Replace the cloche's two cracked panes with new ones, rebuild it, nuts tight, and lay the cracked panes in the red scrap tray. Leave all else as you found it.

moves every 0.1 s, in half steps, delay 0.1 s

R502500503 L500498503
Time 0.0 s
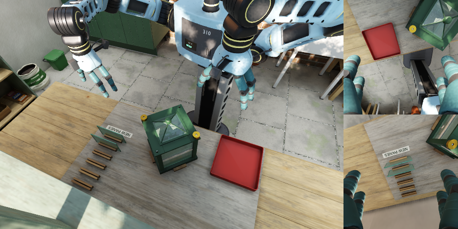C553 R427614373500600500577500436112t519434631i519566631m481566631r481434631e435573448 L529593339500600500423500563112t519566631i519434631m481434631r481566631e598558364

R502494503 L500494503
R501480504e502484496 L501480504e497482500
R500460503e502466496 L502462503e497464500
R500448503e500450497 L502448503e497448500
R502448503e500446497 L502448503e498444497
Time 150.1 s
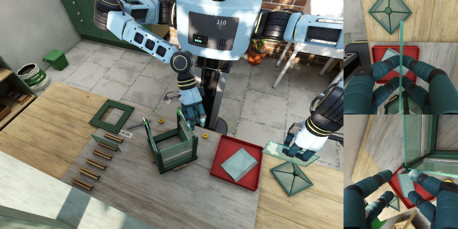C553 R505641345514584448478554581023t519481631i519520631m481519631r481481631e437574420 L584638314500600500460500408000t519506631i519494631m481494630r481506630e635580372

R324492520534540506500
R324494520534540503500
R324494520533538501500
R321494519533538501500
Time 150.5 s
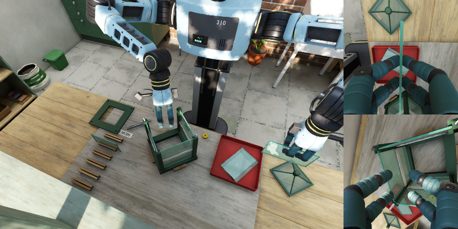C553 R479640347503592461494539592023t519481631i519520631m481519631r481481631e429575428 L584638314500600500460500408000t519506631i519494631m481494630r481506630e635580372

R321496519532540500500
R321496519533540497500
R322504521532540495500
R324516520532538495500e495518499
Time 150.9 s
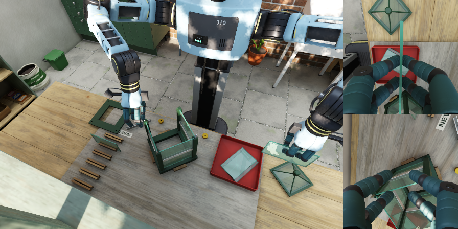C553 R452639349498597477513523596023t519481631i519520631m481519631r481481631e425578433 L584638314500600500460500408000t519506631i519494631m481494630r481506630e635580372

R331542520529538494500
R344568519526534494500
R372604515522528494500
R401628514517522497500
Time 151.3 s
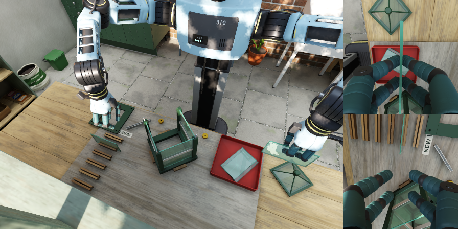C553 R428645351499600493532507595023t519481631i519520631m481519631r481481631e425583431 L584638314500600500460500408000t519506631i519494631m481494630r481506630e635580372

R434638511511514498500
R461632509
R481608507
R491580505501502502500
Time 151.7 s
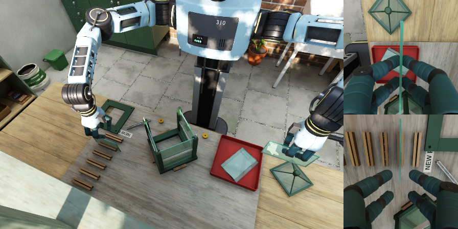C553 R417665352501600500539500592023t519481631i519520631m481519631r481481631e426592426 L584638314500600500460500408000t519506631i519494631m481494630r481506630e635580372

R496548505
hold
hold
R500504504
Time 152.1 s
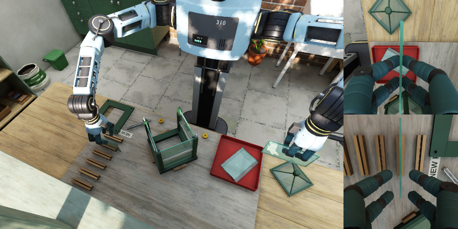C553 R417673352500600500540500592023t519481631i519520631m481519631r481481631e426595425 L584638314500600500460500408000t519506631i519494631m481494630r481506630e635580372

hold
hold
R501512502
R501524502
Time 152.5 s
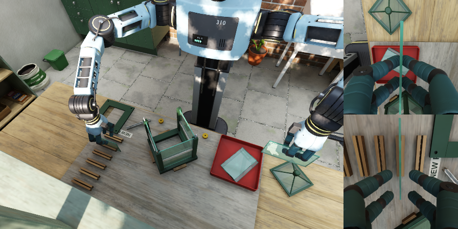C553 R417673352500600500540500592023t519481631i519520631m481519631r481481631e426595425 L584638314500600500460500408000t519506631i519494631m481494630r481506630e635580372

R503534501
R503538501
R501536502
R501532502
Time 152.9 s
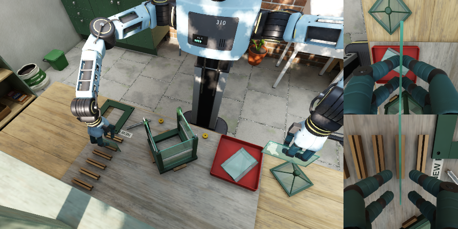C553 R417678352500600500540500592023t519481631i519520631m481519631r481481631e427598424 L584638314500600500460500408000t519506631i519494631m481494630r481506630e635580372

R502522503
hold
hold
hold
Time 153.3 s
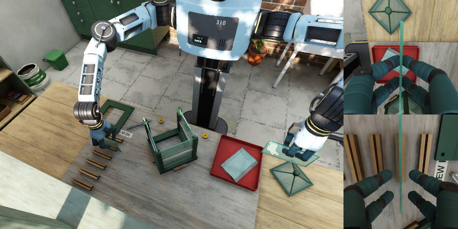C553 R417682352500600500540500592023t519481631i519520631m481519631r481481631e428600423 L584638314500600500460500408000t519506631i519494631m481494630r481506630e635580372

R499500503
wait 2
Rt500504500i500496500m500496500r500505499
Rr500505499
Rt500504500m500496500r500505500
Rt500504500i500496500m500496500r500504500
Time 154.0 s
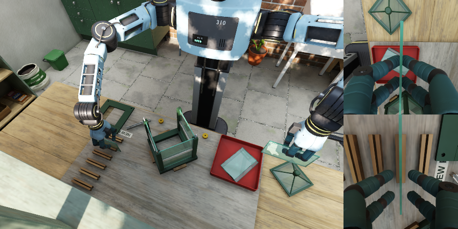C553 R417682352500600500540500592017t519484631i519517631m481516631r481484631e428600423 L584638314500600500460500408000t519506631i519494631m481494630r481506630e635580372

Rt500504500i500496500m500496500r500504500
Rt500504500i500496500m500496500r500504500
Rt500504500i500496500m500496500r500504500
Rt500504500i500496500m500496500r500504500
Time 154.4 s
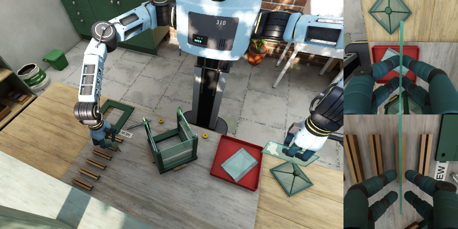C553 R417682352500600500540500592008t519488631i519513631m481512631r481489631e428600423 L584638314500600500460500408000t519506631i519494631m481494630r481506630e635580372

Rt500504500i500496500m500496500r500504500
Rt500504500i500496500m500496500r500504500
Rt500504500i500496500m500496500r500504500
Rt500503499i500495498m500494498r500506498
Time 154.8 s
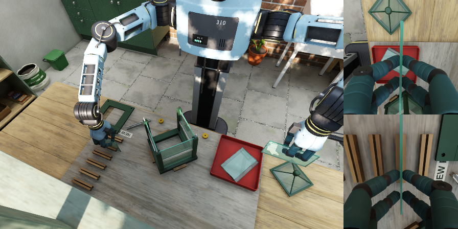C553 R417682352500600500540500592000t519493631i519509631m481509631r481492631e428600423 L584638314500600500460500408000t519506631i519494631m481494630r481506630e635580372

Rt500512493i500480489m500480489r500520489
Rt500521487i500469479m500468478r500531478
Rt500523485i500466475m500465474r500534474
R502496503m500466475
R502492503
R501480502t500521487
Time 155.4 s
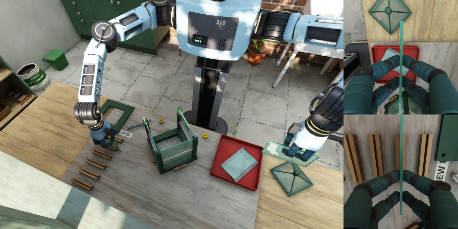C553 R417682352500600500540500592000t519495630i519507630m481507630r481494630e428600424 L584638314500600500460500408000t519506631i519494631m481494630r481506630e635580372

R499466503
R502452503
R503440505
R506434503
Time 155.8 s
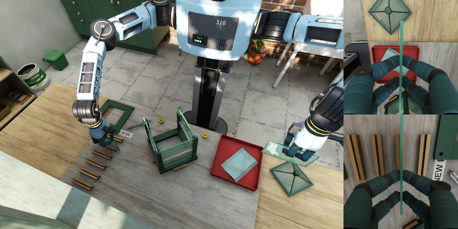C553 R417677352500600500540500592000t519495630i519507630m481507630r481494630e427597425 L584638314500600500460500408000t519506631i519494631m481494630r481506630e635580372

R509432504500498500500e498464508
R512430505500496500500
R520422507500494500500
R534404510500490500500
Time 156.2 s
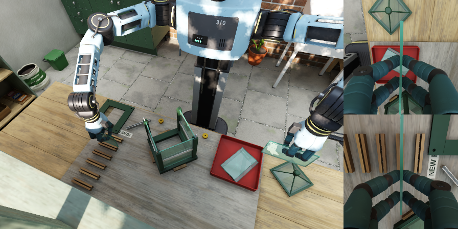C553 R418667352500600499539501592000t519495630i519507630m481507630r481494630e426591427 L584638314500600500460500408000t519506631i519494631m481494630r481506630e635580372

R549382513500484500500
R565362515500480500500
R577348517500476500500
R588344520502472499500e512432516
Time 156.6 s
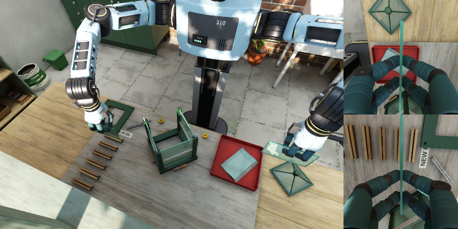C553 R425650354500600499531501595000t519495630i519507630m481507630r481494630e425582431 L584638314500600500460500408000t519506631i519494631m481494630r481506630e635580372

R599348523502468499500
R617364526503462501500
R637386531502456503500
R655418534502450503500
